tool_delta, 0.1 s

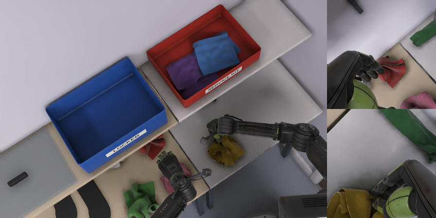R 49 1905 613, 19 94 -28, -51 34 79, 0, tips 16 38 125, 25 52 126, 5 51 127, -13 47 121, -27 49 109. L -132 1760 463, -10 98 18, 46 21 -87, 63, tips 15 -8 124, 21 -85 125, 4 -85 125, -13 -86 121, -28 -88 109. Base. Camera 1932, -9 92 37, 100 10 0

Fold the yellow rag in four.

R500502498500500500507t499493499i497512500m499515499r499519502l498522501 L500500500500500500501t500500500i500499500m500500499l500501500 B500500500
